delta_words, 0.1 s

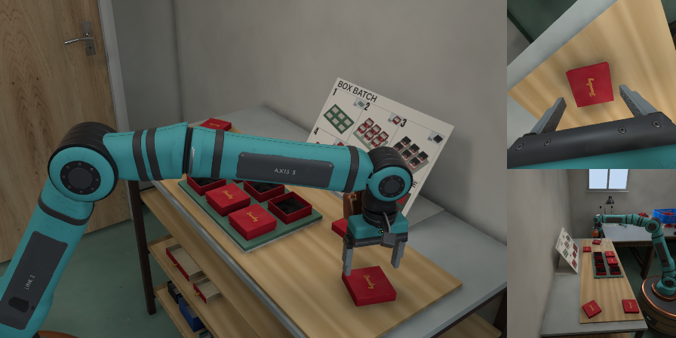R 248 699 799, 0 100 0, -98 0 -21, 98. Camera 780, 0 50 86, 100 0 0

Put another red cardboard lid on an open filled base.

R down 18 near 1
